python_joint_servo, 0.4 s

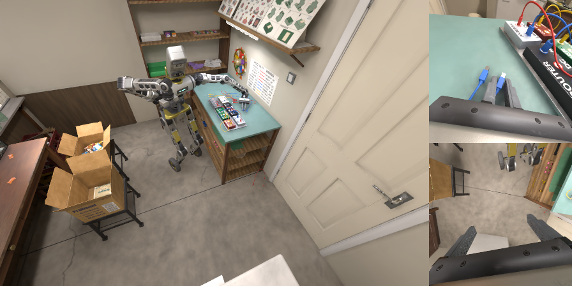R joints -16 135 39 99 -45 96 -147, 371 -283 1192, 0 0 -100, 0 100 0, 110. L joints 55 73 -110 33 10 81 -127, 383 562 816, 53 -66 -53, -78 -62 0, 17. Torso joints 396. Base. Camera 1194 -724 1882, -47 49 -73, 71 71 2
right.servo_j([-0.274, 2.348, 0.673, 1.724, -0.789, 1.681, -2.566])
right.gripper.move(0.110)
left.servo_j([0.963, 1.266, -1.915, 0.584, 0.179, 1.418, -2.210])
left.gripper.move(0.017)
torso.move(0.396)
base.move(0.000, 0.000, 0.000)

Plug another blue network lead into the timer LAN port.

right.servo_j([-0.273, 2.347, 0.673, 1.725, -0.789, 1.681, -2.566])
left.servo_j([0.992, 1.294, -1.914, 0.624, 0.155, 1.407, -2.197])
left.gripper.move(0.000)
base.move(0.000, 0.000, -0.001)
